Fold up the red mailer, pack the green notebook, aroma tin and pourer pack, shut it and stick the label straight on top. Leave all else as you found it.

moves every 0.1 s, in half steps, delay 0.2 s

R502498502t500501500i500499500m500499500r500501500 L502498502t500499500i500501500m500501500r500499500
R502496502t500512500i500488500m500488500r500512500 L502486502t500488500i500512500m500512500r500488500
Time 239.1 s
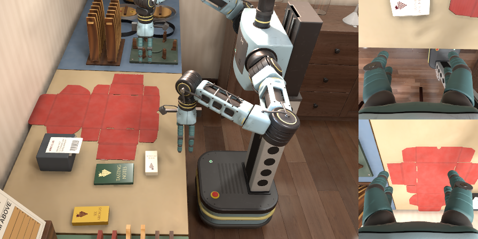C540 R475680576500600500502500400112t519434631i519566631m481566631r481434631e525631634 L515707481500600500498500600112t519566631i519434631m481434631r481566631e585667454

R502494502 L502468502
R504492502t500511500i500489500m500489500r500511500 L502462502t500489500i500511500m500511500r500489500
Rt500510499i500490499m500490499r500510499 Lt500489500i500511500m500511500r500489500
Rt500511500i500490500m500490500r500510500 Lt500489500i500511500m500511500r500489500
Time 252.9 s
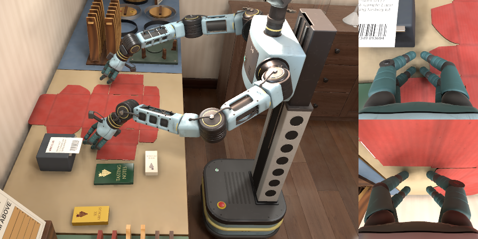C540 R427733604442582499501500400033t518475631i519524631m481525631r481475631e526681640 L429733495433574499499501600007t519512631i519488631m481488631r481511631e538685471

R577504565500502498500e546498596 L571502563500502500500r500502501
R586504552t500499501 L578502551r500503501
R594504538 L584502536
R599504526500502498500i500499500 L589502524502504498500m500500499r500504501e534498458
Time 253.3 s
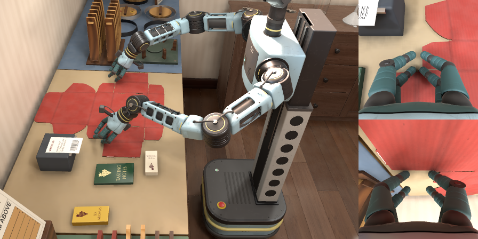C540 R438733613442582499501500400035t519476631i519527632m481525631r481475631e534681658 L439733506432574499499501600007t519512631i519488631m481488632r481510631e542687466

R603504520t500498500i500499500 L593502518
R607504517500504498500i500499500 L597504516
R607504515i500499500 L599504516500502498500r500503501
R607504515t501499500i500499500 L597504516500502498500
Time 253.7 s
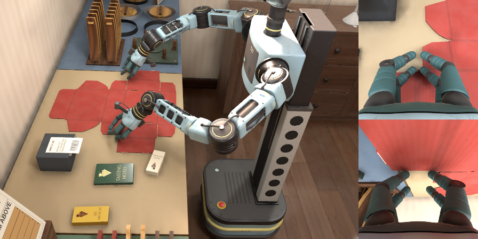C540 R453733617442582500500500400035t518475631i519526632m481525631r481475631e543681670 L452733510432574500501500600007t519512631i519488631m481488631r481512631e548687459

R605504513500502498500 L595504514500504498500
R601504514 L591504514
R597504510500504498500 L587504510e535494472
R588504506 L582504504500502498500r500502501e535490472
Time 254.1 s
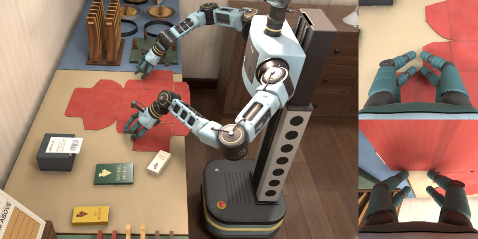C540 R467733619442581500499500400035t519474631i519525631m481525631r481475631e550681676 L465733512432574501502500600007t519512631i519488631m481488631r481513631e554687454

R580504499 L574504499e533488475
R572504495 L566504493
R556504494 L550504494498502498500
R536504496t500500499 L532504495
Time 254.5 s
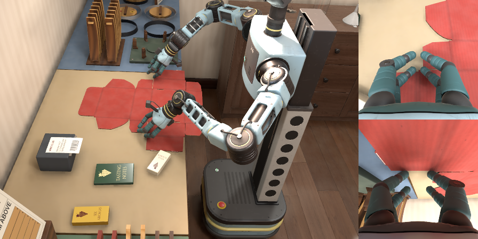C540 R481733621442582501497499400035t519474631i519525631m481525631r481475631e557679682 L478733513432574502503500600007t519512631i519488631m481488631r481513631e560686450

R516494497 L516494497r500501500
R504474500t499501499 L504476498
R504452494504496498500t499491500i500511499m500509500r500491500 L498456508500500492500t500512500i500488500m500488500r500514500
R515434481510486498500t500492500i500510499 L497444528499500482500t500519500i500481500m500481500r500519499
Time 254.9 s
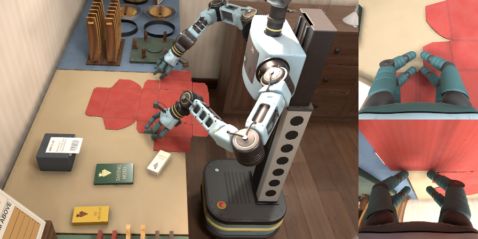C540 R488733620443582501497499400035t519474631i519525631m481525631r481475631e560679683 L484733513433574502504500600007t519512631i519488631m481488631r481513631e563685447

R538440460518468495500e482476495 L499452558499500466500t500518500r500516499
R559460439528450493500t500498500i500503500 L498474586498500448500
R575482423536434490500 L499494608497500436500m500495500e379504611
R584496412540426488500 L499504620497500428500e380500631
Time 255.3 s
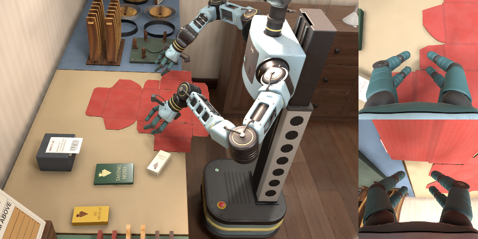C540 R491724616444583501507505400052t519466631i519534631m481533631r481467631e558676683 L484725517442581502504500600041t519529631i519472631m481472631r481529631e553684453

R588500408542424488500 L501508624497502426500e390494647
R590500408542422488500 L503510626497502426500
R590500408542422488500 L505508606497502438500
R590500406542422488500 L505504568
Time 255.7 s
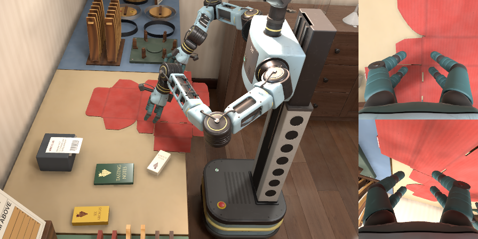C540 R504723602449586498545524414052t518466631i519534631m481534631r481466631e549676677 L483727536478597500504500600046t519531631i519469631m481469631r481531631e535684475

R590500406541424486500 L505500532501500482500
R590500404542422488500
R590500404542422488500
R590500406540422488500e430474369
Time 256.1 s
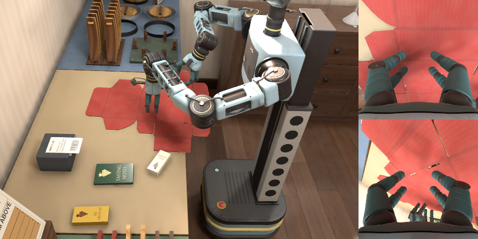C540 R516723590455589497574536443052t518466631i519534631m481534631r481466631e539676667 L484728547500600499504501600046t519531631i519469631m481469631r481531631e530683486

R575502423534436489500e445458384
R550500452522460493500
hold
hold
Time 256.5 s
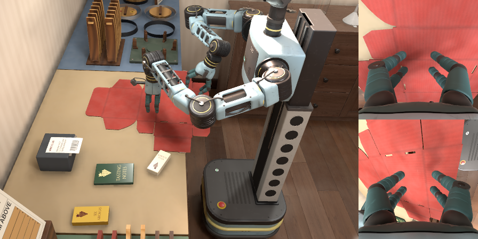C540 R530723575461592500591539487052t518466631i519534631m481534631r481466631e527673647 L484728547500600500504500600046t519531631i519469631m481469631r481531631e530683487

hold
hold
hold
hold
